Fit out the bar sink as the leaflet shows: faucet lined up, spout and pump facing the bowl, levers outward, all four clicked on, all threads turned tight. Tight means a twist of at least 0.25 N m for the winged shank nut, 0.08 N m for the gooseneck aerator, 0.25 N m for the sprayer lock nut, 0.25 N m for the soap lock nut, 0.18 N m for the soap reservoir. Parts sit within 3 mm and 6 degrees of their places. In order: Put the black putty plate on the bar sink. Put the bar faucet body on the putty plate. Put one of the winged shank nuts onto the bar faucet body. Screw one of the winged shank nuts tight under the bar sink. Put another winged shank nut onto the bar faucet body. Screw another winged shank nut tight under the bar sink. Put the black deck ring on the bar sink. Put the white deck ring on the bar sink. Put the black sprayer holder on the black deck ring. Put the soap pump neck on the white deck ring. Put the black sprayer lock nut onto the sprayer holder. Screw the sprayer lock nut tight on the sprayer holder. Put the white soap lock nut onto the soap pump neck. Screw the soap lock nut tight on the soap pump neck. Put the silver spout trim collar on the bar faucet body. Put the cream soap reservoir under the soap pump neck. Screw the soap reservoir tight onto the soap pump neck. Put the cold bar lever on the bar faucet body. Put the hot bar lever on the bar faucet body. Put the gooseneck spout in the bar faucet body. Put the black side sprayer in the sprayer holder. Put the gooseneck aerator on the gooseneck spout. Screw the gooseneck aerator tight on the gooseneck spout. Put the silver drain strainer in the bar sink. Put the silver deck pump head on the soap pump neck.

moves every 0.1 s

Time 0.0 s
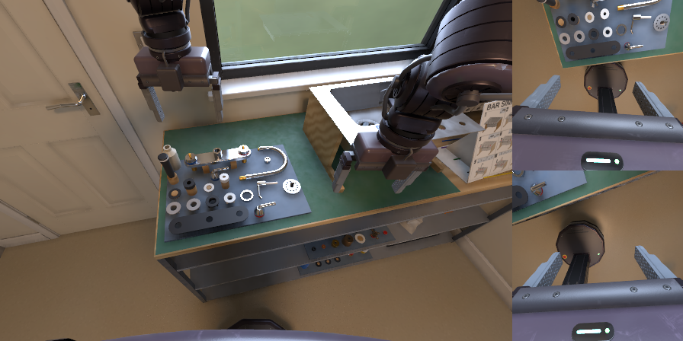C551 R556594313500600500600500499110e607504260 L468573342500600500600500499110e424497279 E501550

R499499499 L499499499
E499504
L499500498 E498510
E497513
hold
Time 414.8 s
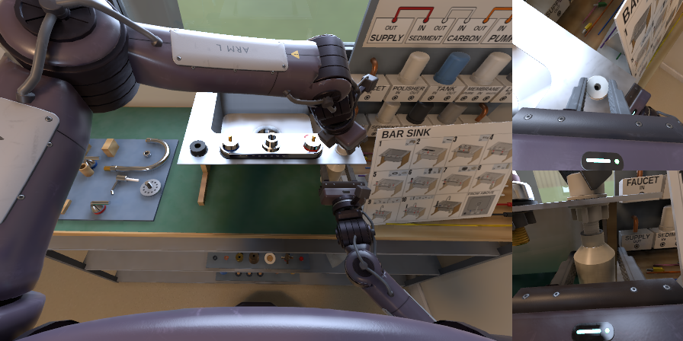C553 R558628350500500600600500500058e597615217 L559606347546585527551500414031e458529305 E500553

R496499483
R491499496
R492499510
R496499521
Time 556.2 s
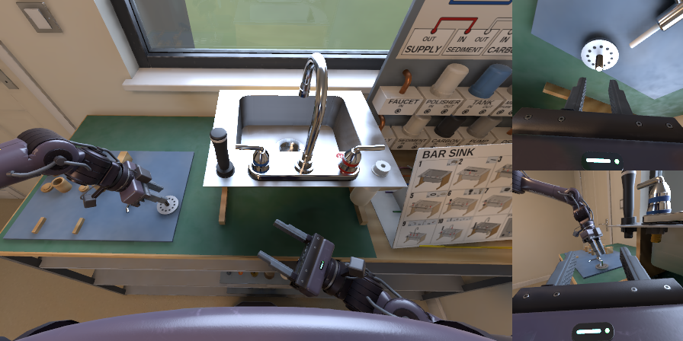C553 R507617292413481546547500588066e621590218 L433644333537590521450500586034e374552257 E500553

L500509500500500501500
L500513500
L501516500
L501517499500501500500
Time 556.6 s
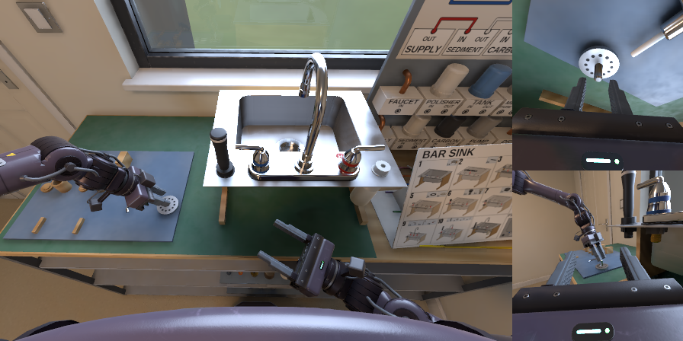C553 R507617292413481546547500588066e621590218 L433650333536591521450500586034e375553260 E500553

L501514499
L500511499
L500508499
L500505499
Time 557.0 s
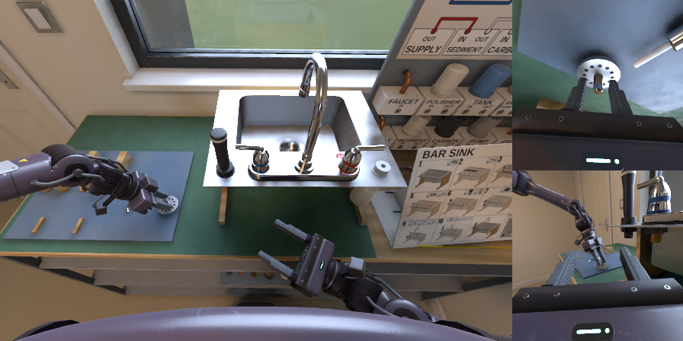C553 R507617292413481546547500588066e621590218 L433656333536591521451500587034e376555262 E500553

hold
hold
L501499499500500500467
hold
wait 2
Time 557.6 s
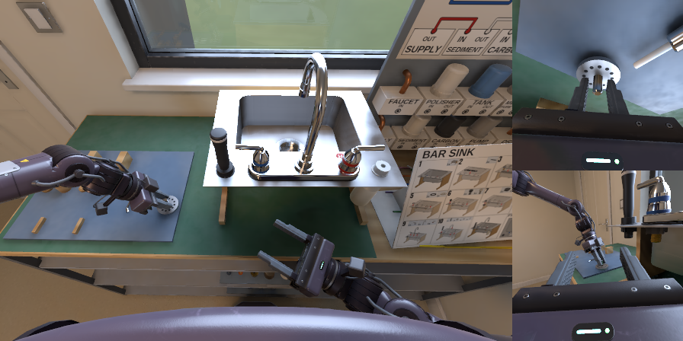C553 R507617291413481546547500588066e621590218 L433656333536591521450500587019e376555262 E500553

hold
hold
hold
hold
L501494499
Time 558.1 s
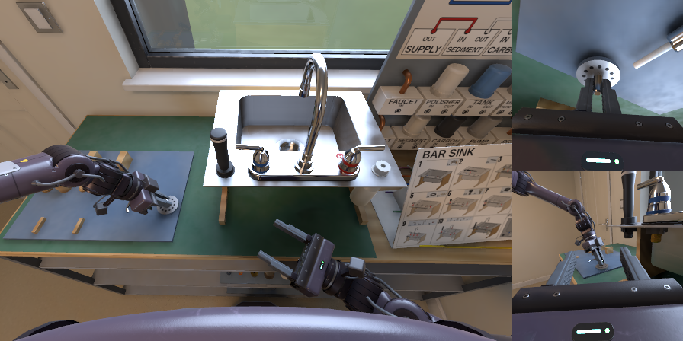C553 R507617292413481546547500588066e621590218 L433656333536591521450500587013e376555262 E500553

L501487499
L503477501
L507469502
L513462504e500489501
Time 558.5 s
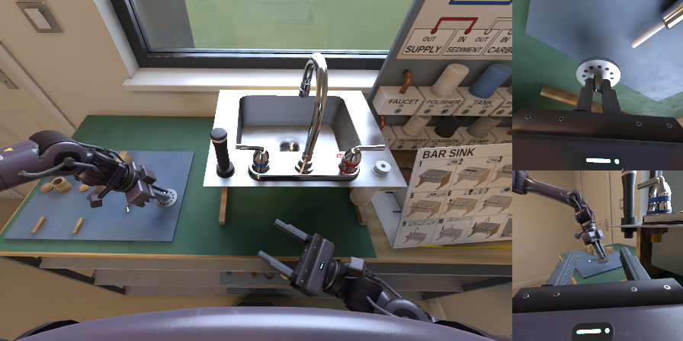C553 R508617292413481546547500588066e622590218 L435645334537591521450500587013e375553260 E500553

L517457506e501486505
L520453508
L521453508
L521452508
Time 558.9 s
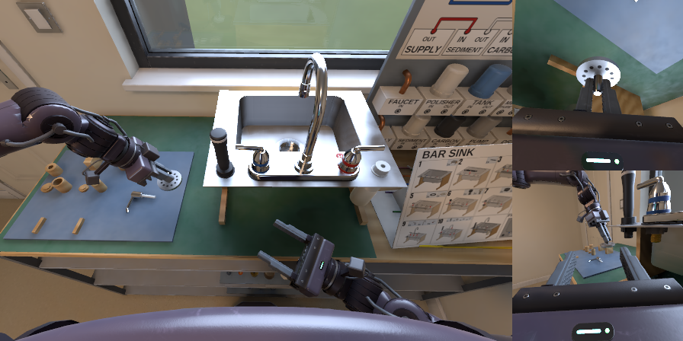C553 R507617292413481546547500588066e621590218 L443624338536591521450500587013e376547263 E500553

L522452508
L522452508
L522452508e511479516
L522452509
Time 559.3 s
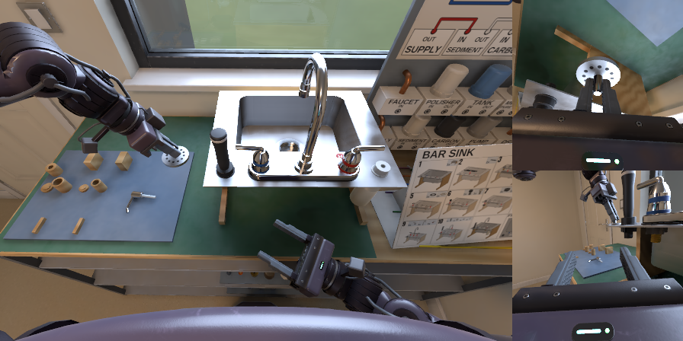C553 R507617291413481546547500588066e621590218 L452606341536591521450500587013e380540269 E500553

L522453509
L524456509
L527462510
L533472513
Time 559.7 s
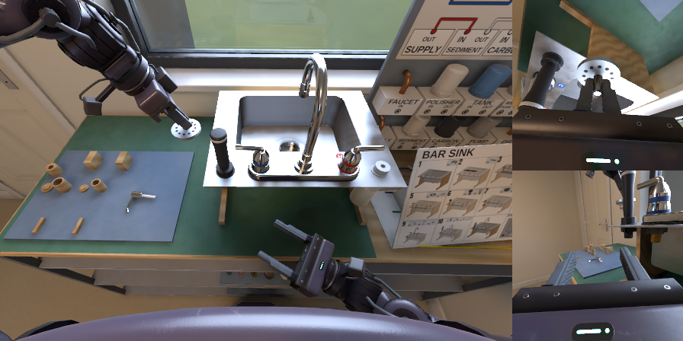C553 R507617291413481546547500588066e621590218 L464585347536591521450500587013e387531277 E500553

L539482516
L544491518501499500500e533486527
L547497519e537488527
L548499520
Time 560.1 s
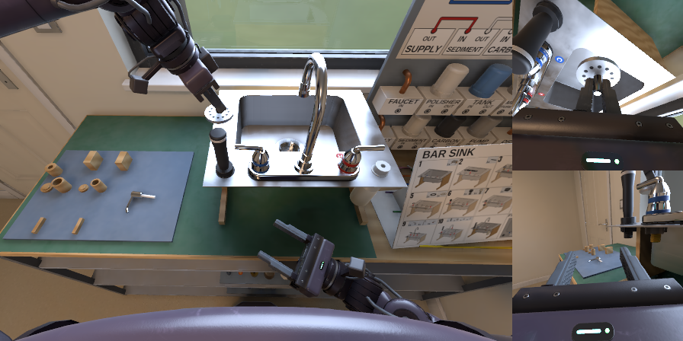C553 R507617291413481546547500588066e621590217 L484582356536591521450500587013e402525289 E500553

L547501519
L544507518
L540515517
L535525515
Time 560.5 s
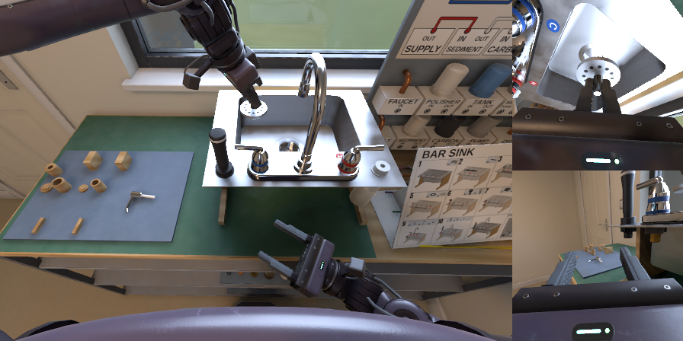C553 R507617291413481546547500588066e621590217 L503587364536591521450500587013e419524299 E500553

L531533513
L527539511
L526541511
L526543511
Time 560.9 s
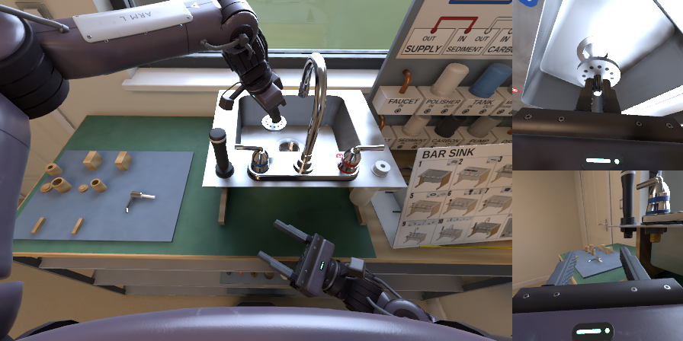C553 R507617291413481546547500588066e621590217 L517604370536591521450500586013e433532306 E500553

L525543511
L525542510
L523541510
L518537508
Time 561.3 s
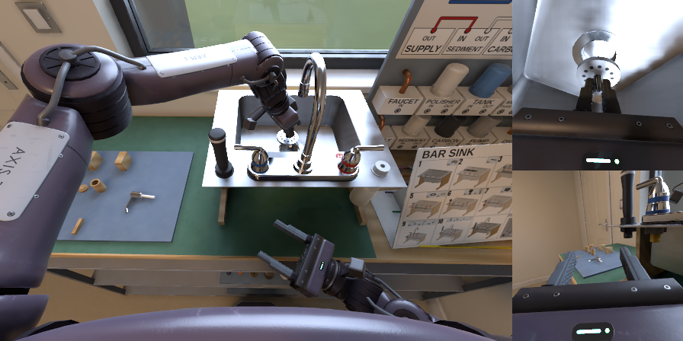C553 R507617291413481546547500588066e621590217 L528623374536591521450500587013e447543309 E500553

L511530505
L504522502
L500513501
L498506500
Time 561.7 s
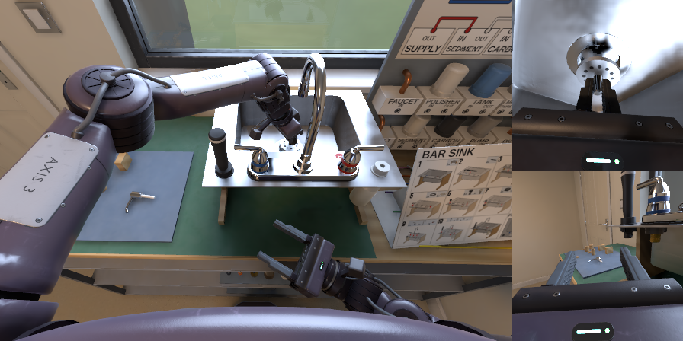C553 R507617291413481546547500588066e621590217 L531632376536591521450500586013e453549309 E500553

hold
hold
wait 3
L497499498
hold
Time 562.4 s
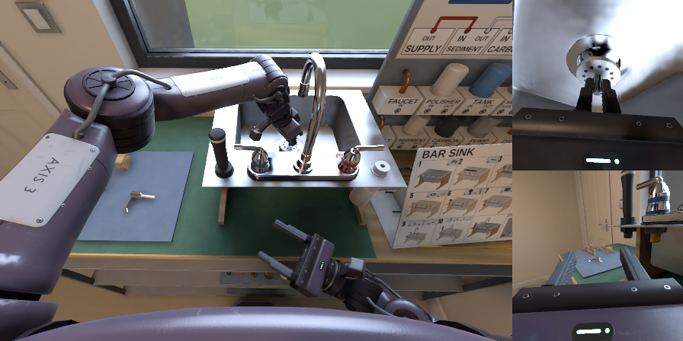C553 R507617291413481546547500588066e621590217 L530632376536591521450500586013e453550309 E500553

hold
hold
L499501498
L499504498499500500500
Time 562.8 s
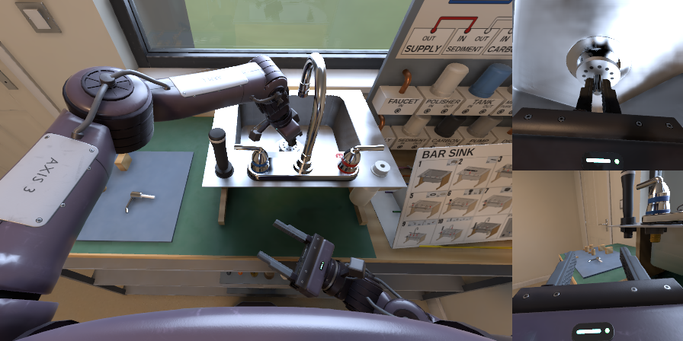C553 R507617291413481546547500588066e621590217 L530632376536591521450500586013e453550309 E500553

L499508498
L499510499
L498510499
L498510498
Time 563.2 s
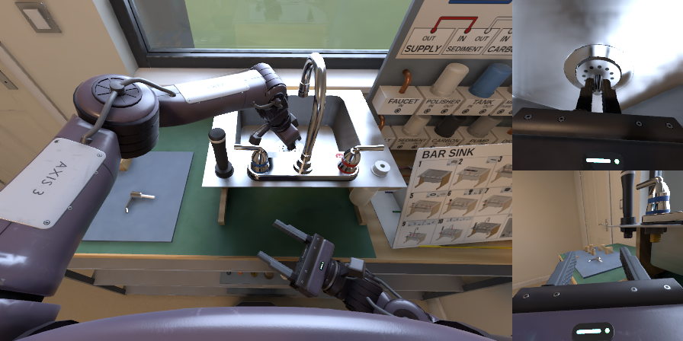C553 R507617291413481546547500588066e621590217 L530637376536591520450500586013e454552309 E500553

L499508498
L500505499
L499502499
hold
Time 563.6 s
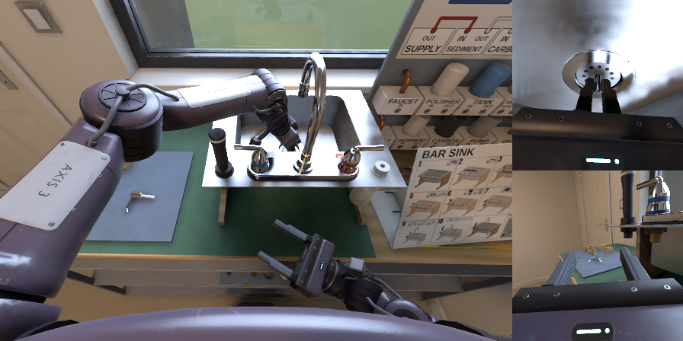C553 R507617291413481546547500588066e621590217 L530640376536591520450500586013e455554309 E500553

hold
hold
L499499498500499500513
hold
L499499499500500500500
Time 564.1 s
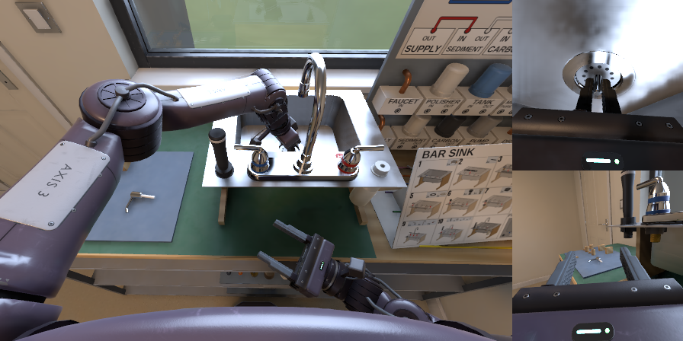C553 R507617291413481546547500588066e621590217 L530640376536591521449500586013e455554309 E500553

hold
hold
hold
L499495498
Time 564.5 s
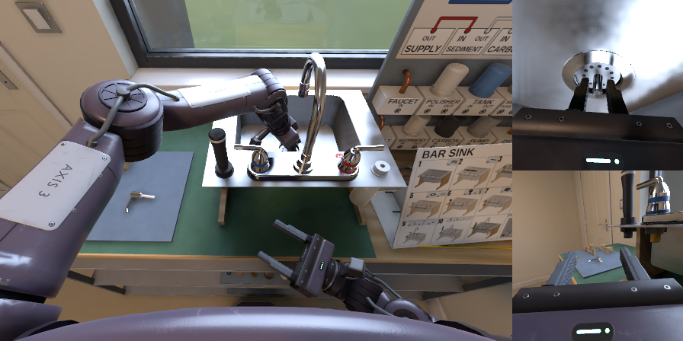C553 R507617291413481546547500588066e621590217 L530640376536591520449500586026e455554309 E500553

L499489498
L498483499
L499477499
L499475498
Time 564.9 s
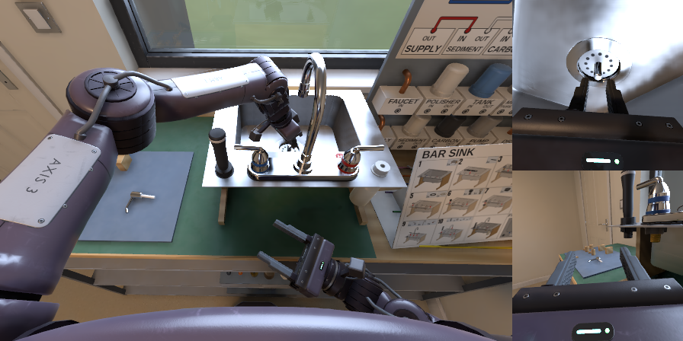C553 R507617291413481546547500588066e621590217 L530631376536591521449500586026e454550309 E500553

L499480498
L499488499
L499494499
hold
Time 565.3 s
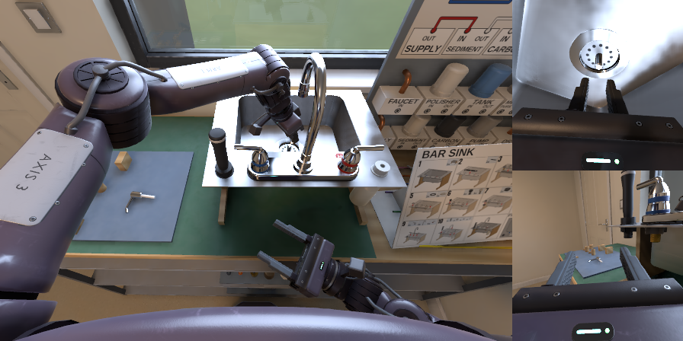C553 R507617291413481546547500588066e621590217 L530627376536591521449500586026e453547309 E500553

hold
hold
L492493497500501501500
L485486495499503501500
L476479492499504502500
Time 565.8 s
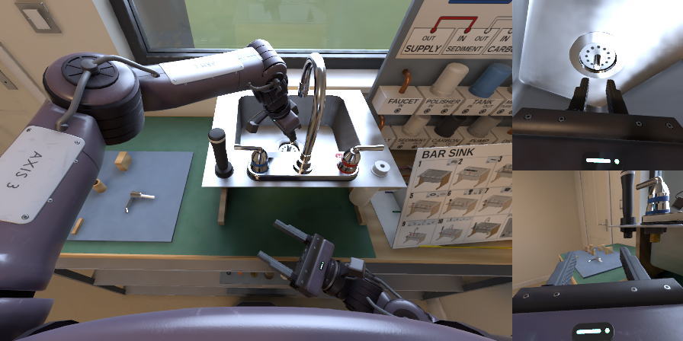C553 R507617291413480546547500588066e620590217 L527624375535592519451500587026e450545309 E500553

L469473489499504503500
L465469488498505503500
L463467487498506503500
L462465487498507504500
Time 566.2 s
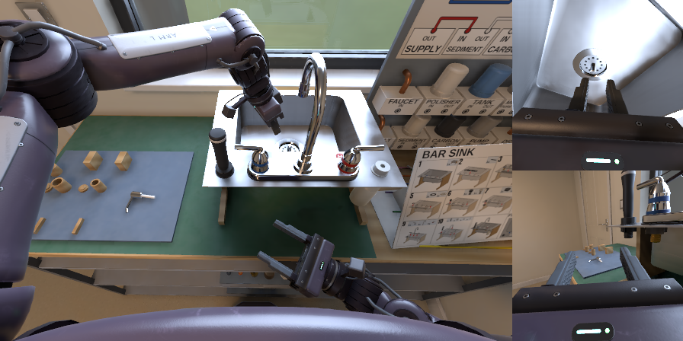C553 R507617291413481546547500588066e621590217 L515613371533593516457500590026e437535307 E500553

L462466487498507504500e478474489
L461469486498506504500
L458474486498506504500
L455481486498507504500
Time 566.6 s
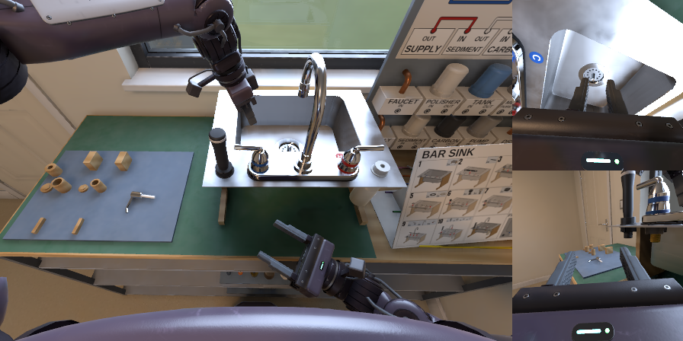C553 R507617291413480546547500588066e621590217 L496598365528595510467500594026e426525302 E500553

L453488485498507504500
L451495484498506504500
L450499484499506504500
L449500483499506504500
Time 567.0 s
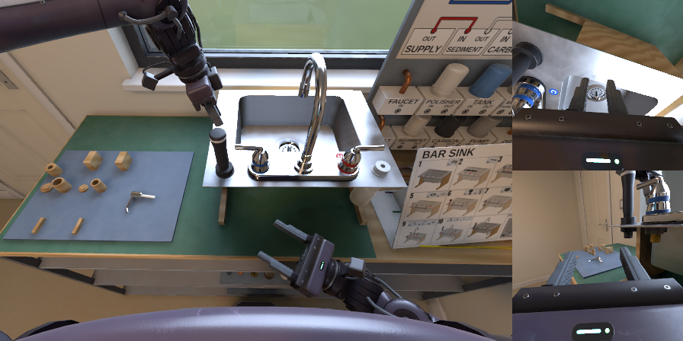C553 R507617291413481546547500588066e621590217 L475595358523597506476500597026e413522295 E500553

L449500484499506504500
L451502484499506504500
L453506485499506504500
L457514486499506504500e483502487
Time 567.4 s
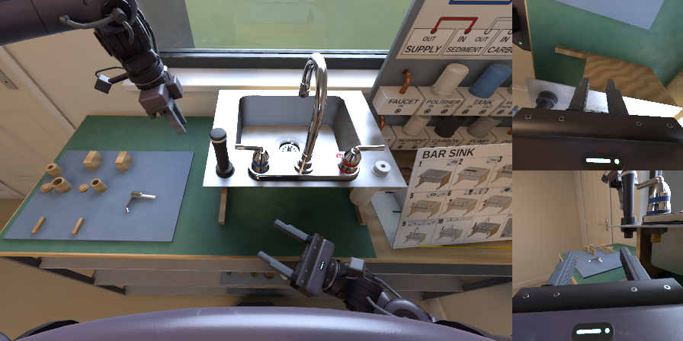C553 R507617291413481546547500588066e621590218 L453597352518598503486500599026e401522287 E500553

L461523487499506505500e486504490
L465531489500506505500
L468538490500506504500
L470540491500506504500
